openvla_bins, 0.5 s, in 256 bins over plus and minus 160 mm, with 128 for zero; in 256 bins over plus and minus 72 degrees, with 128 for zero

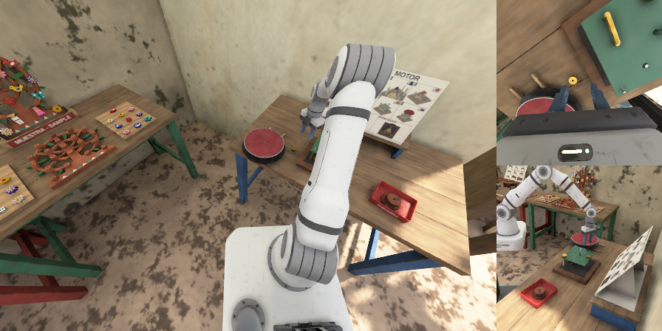R 298 -163 863, 0 59 81, 50 70 -51, 42. Base. Camera 740, 0 -58 -81

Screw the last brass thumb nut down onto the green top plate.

103 157 173 128 102 93 98 128 128 128
